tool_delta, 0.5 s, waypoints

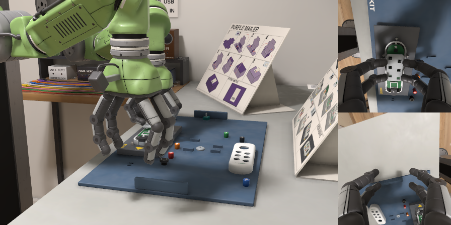R -61 223 631, 0 100 0, -88 0 48, 67, tips 18 -42 147, 18 41 147, -18 42 146, -18 -41 147. L -40 283 967, 0 100 0, 97 0 -25, 28, tips 18 22 130, 18 -22 130, -18 -22 130, -18 21 130. Base. Camera 331, 0 25 97, 100 1 0

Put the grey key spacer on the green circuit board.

R500500500500500500501t500500500i500500500m500499500r500500500 L501501510500500500485t500496498i500507497m500508497r500491496 B500500500
